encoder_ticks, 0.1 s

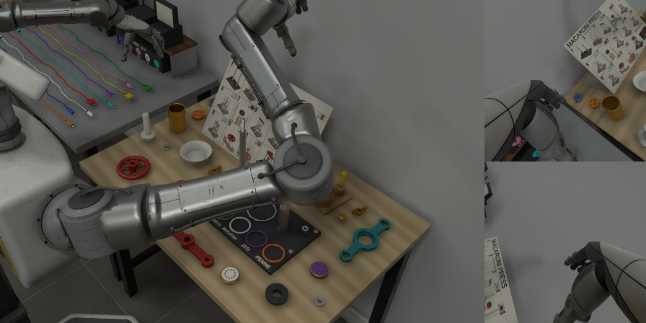R joints 92 61 -54 110 60 -67 34, 716 -126 1292, 52 -3 -85, 71 58 41, 104, tips 9 -10 133, 25 112 135, 6 113 135, -11 113 131. L joints 56 89 -52 108 90 -52 12, 643 442 1002, 0 0 -100, -92 39 0, 104, tips 9 10 133, 25 -112 135, 7 -113 135, -11 -113 131. Torso joints 661. Base. Camera -134 -847 1869, 52 53 -67, 73 -68 2
3090,2742,1435,3297,2732,1284,2438,104,9,-10,133,25,112,135,6,113,135,-11,113,131,2685,3065,1456,3273,3070,1454,2181,104,9,10,133,25,-112,135,7,-113,135,-11,-113,131,661,0,0,2048

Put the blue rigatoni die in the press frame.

3104,2757,1440,3298,2824,1145,2584,104,9,-10,133,25,112,135,7,113,135,-11,113,131,2685,3065,1456,3273,3070,1454,2181,104,9,10,133,25,-112,135,7,-113,135,-11,-113,131,661,0,0,2048
